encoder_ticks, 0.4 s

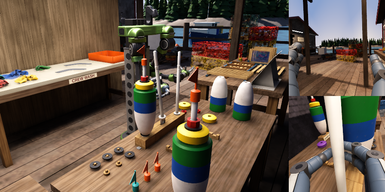R joints 29 1 127 11 -42 91, 544 -548 264, 47 -87 -14, -88 -46 -9, 13, tips 0 -13 143, 12 17 146, -12 17 146. L joints 0 -42 135 -102 -74 160, 177 441 231, -39 84 38, 88 46 -12, 126, tips 0 75 145, 12 -74 147, -12 -74 147. Torso joints 438. Base. Camera 1281 -1600 726, -60 73 -34, 77 63 -1
2379,2064,3494,2171,1573,3082,13,0,-13,143,12,17,146,-12,17,146,2049,1573,3581,887,1206,3871,126,0,75,145,12,-74,147,-12,-74,147,438,0,0,2048

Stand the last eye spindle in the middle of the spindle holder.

2385,2064,3487,2182,1579,3073,0,0,9,132,12,-7,135,-12,-5,136,2049,1573,3581,887,1206,3871,126,0,75,145,12,-74,147,-12,-74,147,438,0,0,2048
